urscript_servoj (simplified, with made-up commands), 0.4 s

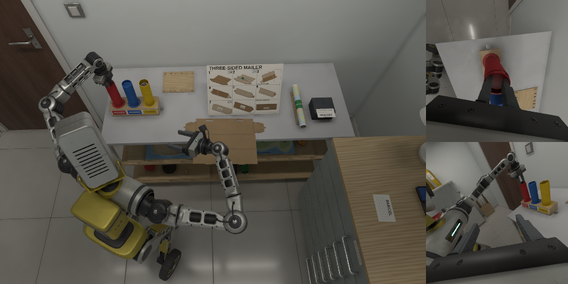R joints 111 75 -96 118 -10 56 -55, 339 -122 373, -9 97 -21, 97 4 -24, 80. L joints 107 58 -92 73 90 -97 115, 521 417 250, 15 6 -99, 97 17 15, 21. Torso joints 337. Base. Camera -166 -573 1508, 43 23 -87, 47 -88 0
right: servoj([1.9392, 1.3127, -1.6769, 2.0580, -0.1800, 0.9825, -0.9624])
right: rq_move(70)
left: servoj([1.8758, 1.0061, -1.6130, 1.2812, 1.5641, -1.7002, 2.0138])
left: rq_move(207)
set_torso([0.337])
set_base([0.000, 0.000, 0.0000])

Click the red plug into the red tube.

left: servoj([1.8442, 0.8905, -1.6159, 1.0386, 1.6287, -1.7986, 1.8992])
left: rq_move(199)
set_base([0.000, 0.000, 0.0003])
